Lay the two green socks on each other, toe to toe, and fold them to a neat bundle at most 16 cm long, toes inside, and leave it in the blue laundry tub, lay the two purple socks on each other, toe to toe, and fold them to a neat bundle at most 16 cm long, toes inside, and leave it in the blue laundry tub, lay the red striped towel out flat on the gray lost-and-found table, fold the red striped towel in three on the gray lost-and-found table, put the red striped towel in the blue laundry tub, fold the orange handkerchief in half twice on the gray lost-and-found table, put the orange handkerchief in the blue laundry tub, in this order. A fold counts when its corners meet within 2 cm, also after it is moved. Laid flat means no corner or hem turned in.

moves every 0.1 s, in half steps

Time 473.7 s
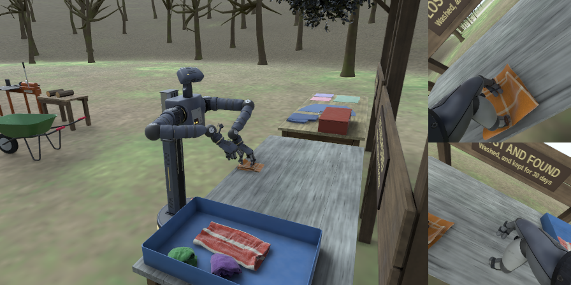C521 R526669625519596519588491453051t515514624i524580626m506580625r490540566l478539560e416620611 L551704687502600499412502547052t515487624i524420625m506420626r490459566l479461560e562622765

L502464499500500500500e501468502
Re500500500 L500452500498500496500
L491456504496500491500
L481468510491500484500
L470480517488500477500
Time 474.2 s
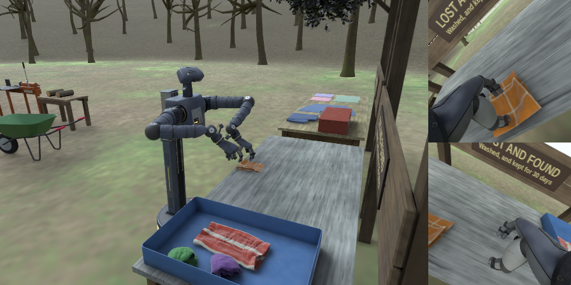C521 R526669625519596519588491453051t515514624i524580626m506580625r490540566l478539560e416620611 L550694688509599495412510547052t515487624i524420625m506420626r490459566l479461560e562616766

L460494524486500471500e493520479
L456498523485500469500e493538475
Re500498500 L457498522485500469500e489540470
L459498522484500472500e484532463
L460500519485500474500
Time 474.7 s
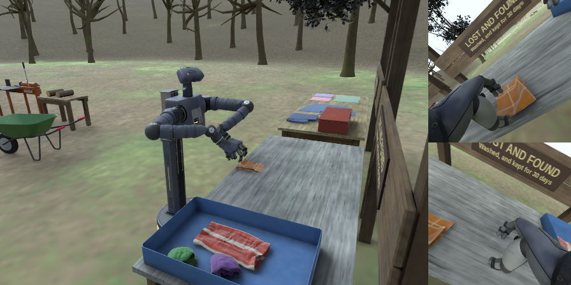C521 R526669625519596519588491453051t515514624i524580626m506580625r490540566l478539560e416620611 L539692693535591481419540543052t515487624i524420625m506420626r490459566l479461560e559624759

L469500515489500479500
L482498510495500487500
L492500506498500494500
hold
hold
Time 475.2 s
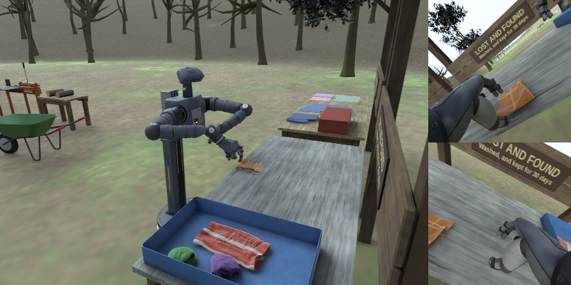C521 R526669625519596519588491453051t515514624i524580626m506580625r490540566l478539560e416620611 L535692696545586475424552540052t515487624i524420625m506420626r490459566l479461560e556628753

hold
L504498498501500502500t500508500i500492500m500493500
L509498496503500503500t500514500i500486500m500486500
L515498494505500507500
L518496492505500511500i500493500
L522494491505500513500e512476523
